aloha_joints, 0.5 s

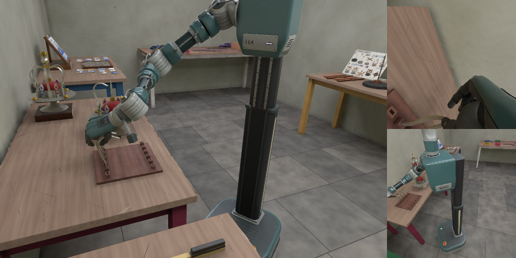R joints 41 38 -59 74 2 -88 57, 581 -373 876, -25 -54 -81, 85 -52 8, 8, tips 15 31 125, 15 64 125, 7 43 74, -10 40 66, -21 39 59. Torso joints 818. Base. Camera 1093 365 1308, -77 -49 -40, -55 84 3
[0.723, 0.659, -1.029, 1.288, 0.037, -1.532, 0.999, 0.08, 0.015, 0.031, 0.125, 0.015, 0.064, 0.125, 0.007, 0.043, 0.074, -0.010, 0.040, 0.066, -0.021, 0.039, 0.059, 0.818, 0.000, 0.000, 0.000]

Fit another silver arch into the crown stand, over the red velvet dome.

[0.683, 0.679, -1.028, 1.295, 0.022, -1.487, 1.034, 0.08, 0.015, 0.030, 0.125, 0.015, 0.064, 0.125, 0.006, 0.044, 0.074, -0.010, 0.040, 0.065, -0.022, 0.040, 0.058, 0.818, 0.000, 0.000, 0.000]
